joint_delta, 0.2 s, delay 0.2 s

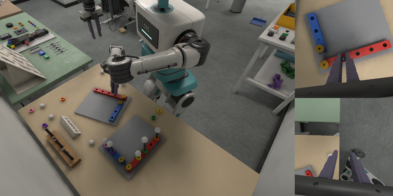R joints 78 92 -62 126 -80 102 112, 308 -400 226, 0 0 -100, -97 -23 0, 35. L joints 91 -4 -110 104 -105 84 -37, 353 -33 56, 25 16 -95, 53 -85 0, 10. Torso joints 346. Base. Camera 489 645 804, -30 -56 -77, -88 47 0

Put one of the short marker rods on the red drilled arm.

R500500500500500500500500 L495498494496494496501516 B500500500
